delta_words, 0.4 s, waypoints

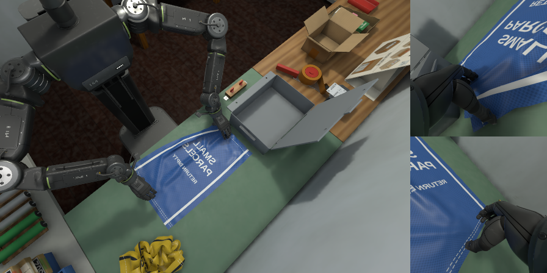R -250 873 89, 0 100 0, 73 0 -68, 54, tips 12 6 105, 18 73 105, 4 72 105, -10 73 103, -23 75 92. L 70 940 383, 1 100 -1, -63 1 78, 81, tips 13 11 103, 17 -90 104, 3 -92 105, -11 -90 102, -23 -85 87. Base. Camera 951, 0 94 35, 100 1 0

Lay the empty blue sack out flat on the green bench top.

R right 0 tipaway 0 open 1t500500500i500500500m500500500r500499500l500500500 L left 4 down 4 away 6t500497501i500500500m500505501r500500500l499498498 B500500500
